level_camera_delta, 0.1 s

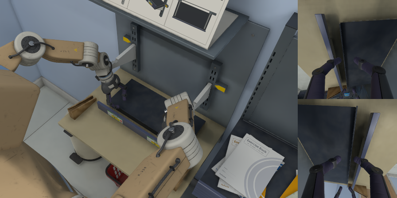R 79 969 608, -20 94 27, -59 11 -80, 31, tips 0 -24 146, 0 24 146. L -106 969 746, 31 95 -10, 59 -11 80, 31, tips 0 25 146, 0 -23 147. Camera 1811, 1 78 62, 100 -2 0

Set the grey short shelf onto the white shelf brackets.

R500503500501501499500t500501499i500500500 L500503501501499499501t500500500
